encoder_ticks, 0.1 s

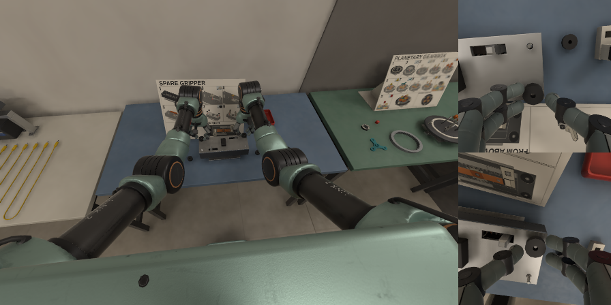R joints 46 -11 51 -8 -97 84, 634 -131 907, -1 0 -100, 22 -98 0, 25, tips 0 -22 146, 12 21 146, -12 20 146. L joints 48 -16 45 -11 -94 -85, 633 80 906, 0 0 -100, 12 99 0, 24, tips 0 21 145, 12 -20 146, -12 -20 146. Torso joints 781. Base. Camera 126 -7 1530, 54 -5 -84, -10 -100 0
2572,1920,2623,1960,943,3008,25,0,-22,146,12,21,146,-12,20,146,2598,1863,2560,1925,976,1078,24,0,21,145,12,-20,146,-12,-20,146,781,0,0,2048

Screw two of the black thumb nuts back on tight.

2564,1919,2636,1957,942,2682,26,0,-22,146,12,21,147,-12,21,146,2592,1863,2570,1925,970,1400,26,0,22,145,12,-21,147,-12,-21,147,781,0,0,2048
